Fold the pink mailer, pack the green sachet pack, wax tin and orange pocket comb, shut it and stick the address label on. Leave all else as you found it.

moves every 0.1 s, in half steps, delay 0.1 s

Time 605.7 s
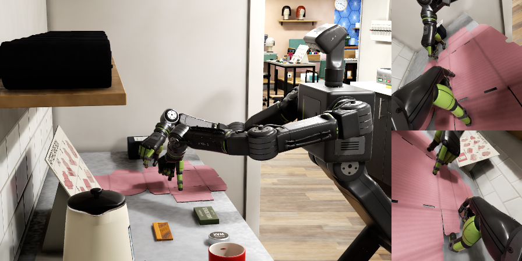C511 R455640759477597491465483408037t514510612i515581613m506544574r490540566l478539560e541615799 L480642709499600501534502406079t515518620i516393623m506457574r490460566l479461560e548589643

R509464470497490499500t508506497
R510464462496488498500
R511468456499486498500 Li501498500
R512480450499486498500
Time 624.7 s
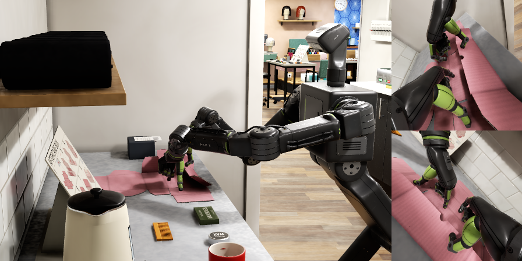C511 R482633736486599493413484453038t515509611i515581613m506544574r490540566l478539560e554633793 L480642708497600503536503407078t515519618i514395623m506457574r490460566l479461560e548590644

Rt496509502
hold
Rt496510502 Li507514504
Lt502497502
Rt497511502
Li508514504
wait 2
R491528501
R508510504 Lt501496502
R526490506
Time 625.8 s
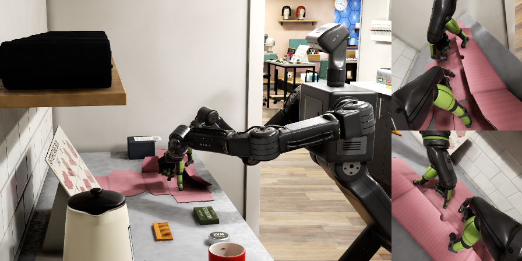C511 R482633736486599493413484453036t514511612i515581613m506544574r490540566l478539560e554634793 L479642708497600503536504407079t516520618i516395624m506457574r490460566l479461560e548590643

R539470507
R543454510t499503500
R541446513t501500499 Lt498496502i504513503
R540446519t501498499
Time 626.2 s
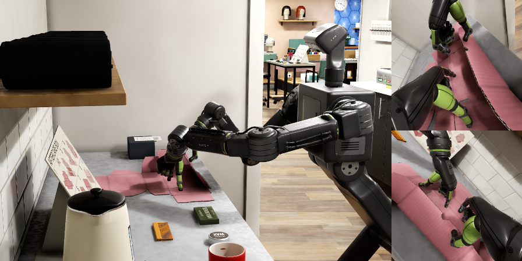C511 R489627737485599492414483453029t512519613i515581613m506544574r490540566l478539560e555633795 L479642708498600504536504407079t518520618i518396624m506457574r490460566l479461560e548590643

R539454539502498499500t502497499
R539464561504496499500t502495500 Lt497495502i503513503
R539472575506494501500t502495500
R538480581506494501500e530480576
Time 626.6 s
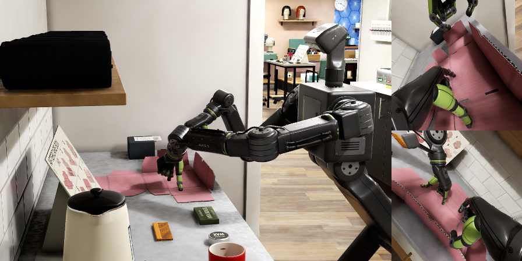C511 R498617746484599493414483451032t514515612i515581613m506544574r490540566l478539560e554630801 L479642708498600504536504407079t517520618i517396624m506457574r490460566l479461560e548590643

R538482583507496500500t500498499e537472586
R535482583507496500500e545460595 Lt497495503
R534484581506494498500e552464583 Li504513503
R532484575506494498500 Li503513503
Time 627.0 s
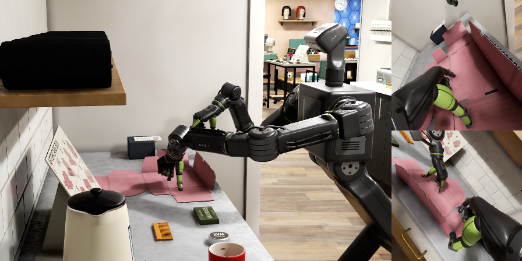C511 R506613764483599497416484448036t515512612i515581613m506544574r490540566l478539560e563625819 L479642709498600504536504407079t516520617i516396624m506457574r490460566l479461560e548590643

R520490544504496499500 Lt496495502
R506496513
R497500499
hold
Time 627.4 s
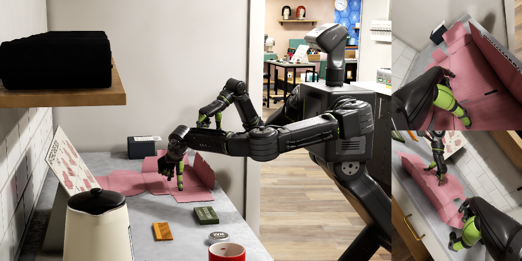C511 R511610775483599499418486445036t515512611i515581613m506544574r490540566l478539560e570622827 L479642709498600504536504407079t515521617i515396624m506457574r490460566l479461560e548590643

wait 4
Lt496495503
hold
hold
Lt496494502i505512503
hold
hold
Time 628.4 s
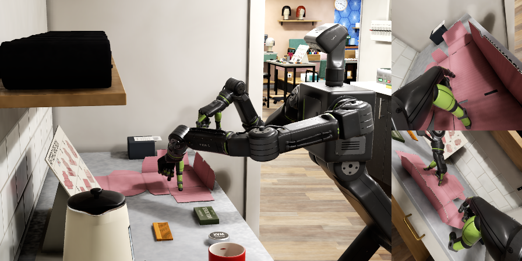C511 R510611775484599500418486445036t515512611i515581613m506544574r490540566l478539560e570622827 L479642709498600504536504407079t515521617i515397624m506457574r490460566l479461560e548590643

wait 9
Lt495495503
hold
hold
hold
hold
hold
hold
hold
hold
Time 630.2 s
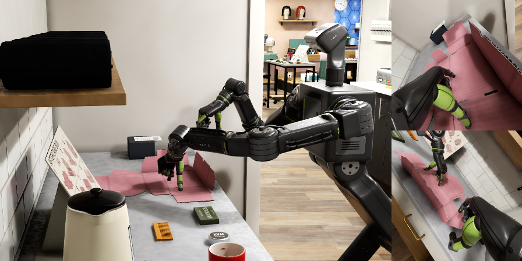C511 R510611775484599500418486445036t515512611i515581613m506544574r490540566l478539560e570622827 L479642709498600504536504407080t514521618i515397624m506457574r490460566l479461560e548590643

hold
Li506512504
hold
hold
Lt496494502
Li505512503
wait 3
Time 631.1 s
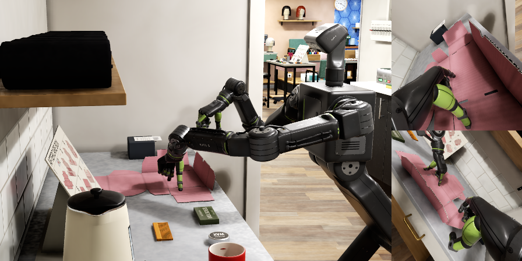C511 R510611775484599500418486445036t515512611i515581613m506544574r490540566l478539560e570622827 L479642709498600504536504407079t514521618i516397624m506457574r490460566l479461560e548590643

Lt495495502
hold
Lt495494502
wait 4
Lt495495503
hold
hold
hold
Li504512503
hold
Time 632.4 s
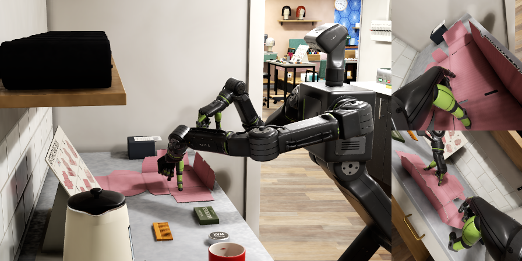C511 R510611775484599500418486445036t515512611i515581613m506544574r490540566l478539560e570622827 L479642709498600504536504407079t514521618i515397624m506457574r490460566l479461560e548590643

hold
hold
hold
hold
hold
Lt496494502
hold
hold
Li505512503
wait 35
Rt501499502i500502503
Rt501493508i499509509
Rt501485512i499517511
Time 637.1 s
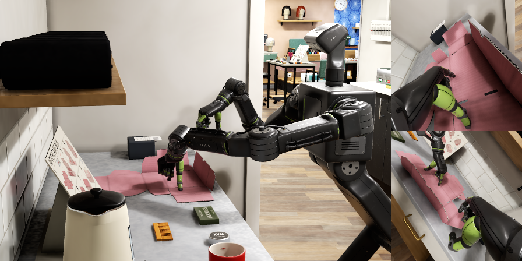C511 R510611775484599500418486445038t515511613i515583615m506544574r490540566l478539560e570622827 L479642709498600504536504407079t514521618i515396624m506457574r490460566l479461560e548590643

Rt500480508i501519506
Rt501484503i502510502
Rt501492500i501505500
Rt499497500
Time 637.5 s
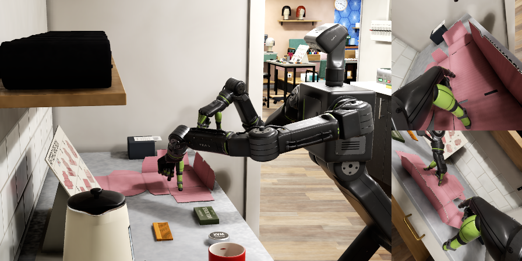C511 R510611775484599500418486445070t516489623i515604624m506544574r490540566l478539560e570622827 L479642709498600504536504407079t514521618i515396624m506457574r490460566l479461560e548590643

hold
hold
hold
Ri500502499
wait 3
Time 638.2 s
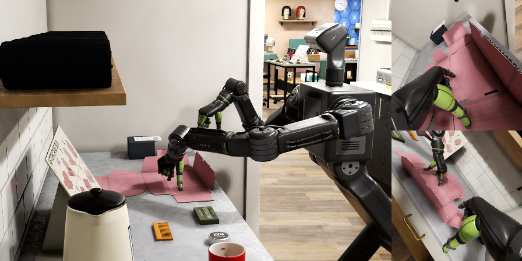C511 R510611775484599500418486445070t515488623i515601625m506544574r490540566l478539560e570622827 L479642709498600504536504407079t514521618i515396624m506457574r490460566l479461560e548590643

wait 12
R518534505502506506500
R535566512501512512500
R536576514501512512500
R524574510501508512500
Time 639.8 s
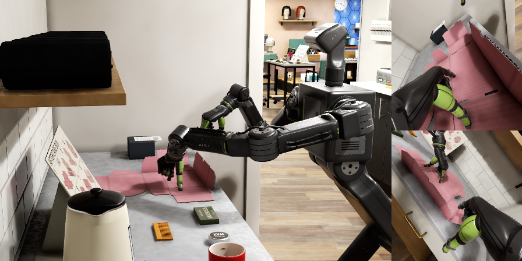C511 R514618777479598500416483448070t515488623i515601625m506544574r490540566l478539560e580628828 L479642709498600504536504407079t514521618i516397624m506457574r490460566l479461560e548590643

R505572504500506507500
R489568498499504506500e560536467
R482564495499502506500
R484560494498502504500
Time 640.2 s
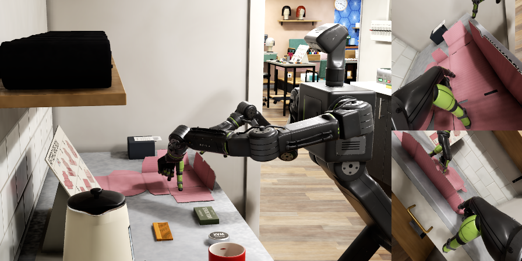C511 R516633778473596501415476453070t515488623i515601625m506544574r490540566l478539560e599637822 L479642709498600504536504407079t514521618i515396624m506457574r490460566l479461560e548590643

R489538495
hold
hold
R497500499
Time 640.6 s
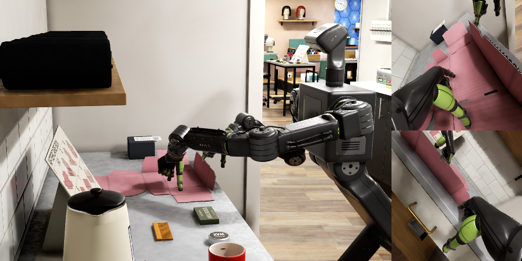C511 R514642777471596500415474454070t515488623i515601625m506544574r490540566l478539560e604640818 L479642709498600504536504407079t514521618i515396624m506457574r490460566l479461560e548590643

hold
Rt500503501i500498500
R483494497496502498500t500512501i500490500
R467490494488506493500t500511501
R461490493484508491500t500504501i500499500
R464492490484510494500t500515501i500490501m500500498r500500498l500500498
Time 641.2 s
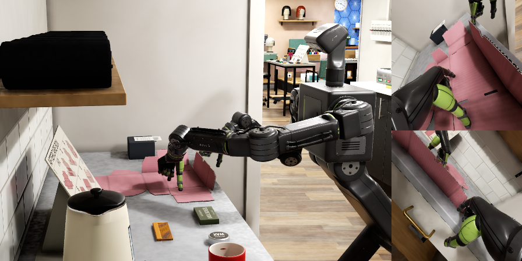C511 R510640777474596495413474458054t515498624i515591626m506544574r490540566l478539560e600641818 L479642709498600504536504407079t514521618i515396624m506457574r490460566l479461560e548590643

R467496486482512495500t500504500i500497500m500500499r500500499l501500500
R467498484482512498500t501517500i501484499m500500498r500500498l501500499
R469496480483512497500t501527497i502473496m500500497r500500497l501500497
R471494476485514496500t500494499i500509499m500500501r500500501l500500501
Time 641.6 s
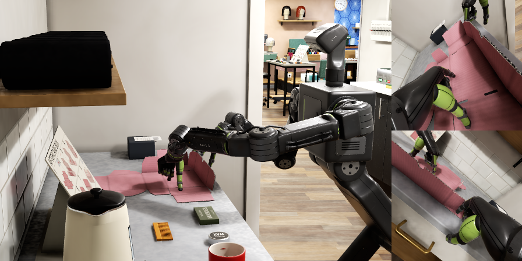C511 R503639773477596484408473471029t515514625i516572626m506544572r490540564l479539558e592643812 L479642709498600504536504407079t514521618i515396624m506457574r490460566l479461560e548590643

R472490473487514495500t500487499i499523499
R472490470490514492500t501485499i498529499l500500502 Lt497494502
R481492479495512493500t502490499i499517497m500500501r500500501
R492496491t501497500i500510498
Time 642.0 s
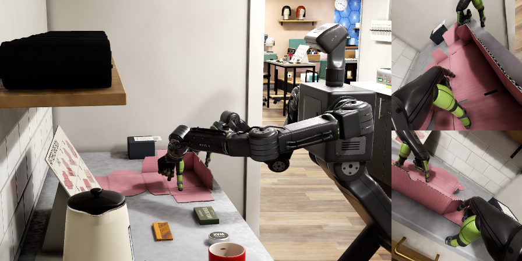C511 R499637768479596479405475481054t515501624i515595625m506544574r490540566l479539560e585644807 L479642709498600504536504407079t514520617i515396624m506457574r490460566l479461560e548590643

Rt500502500
Rt500504500i501501499
Ri501498500
Rt500501500i500497501
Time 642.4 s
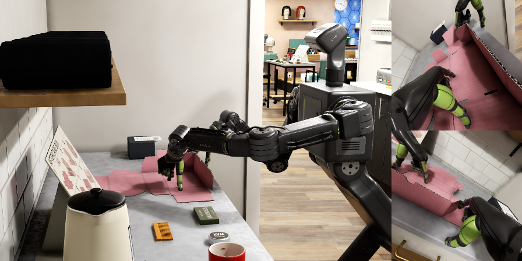C511 R498637767479596479405476483055t515501624i515600623m506543574r490540566l479539560e584644806 L479642709498600504536504407078t514520617i515396624m506457574r490460566l479461560e548590643

R498502497i500496501
Ri501495501 Lt497495502
R499502498i501495501
Ri501496501
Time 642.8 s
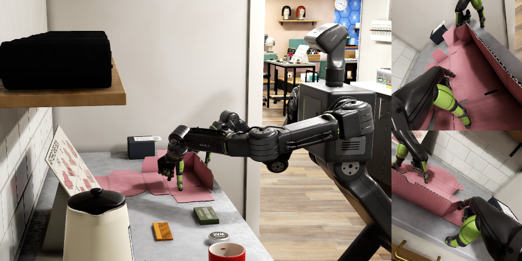C511 R498637767479596479405476483052t515502624i515595625m506543574r490540566l479539560e584645806 L479642709498600504536504407079t515520617i515396624m506457574r490460566l479461560e548590643

hold
Ri500498501 Li504513503
hold
hold
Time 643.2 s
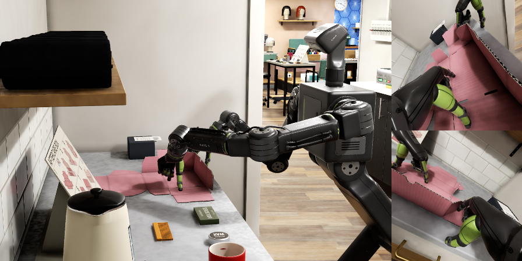C511 R498637767479596479405476483050t515502624i515591626m506543574r490540566l479539560e584645806 L479642709498600504536504407079t515520617i515396624m506457574r490460566l479461560e548590643

hold
hold
Ri501501499
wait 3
Ri500502500
